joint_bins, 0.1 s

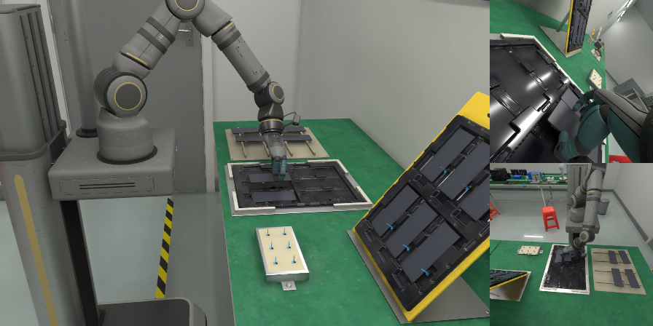R joints -28 35 -23 113 146 -47 -55, 440 -55 20, -1 -1 -100, -1 -100 1, 27, tips 13 13 91, 14 66 92, 6 38 53. Torso joints 524. Base. Camera 242 -985 497, 11 90 -42, 99 -11 1

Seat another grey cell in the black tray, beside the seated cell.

130 131 129 126 131 129 129 36 128 128 128 128 128 128 128 128 128 128 128 128 128
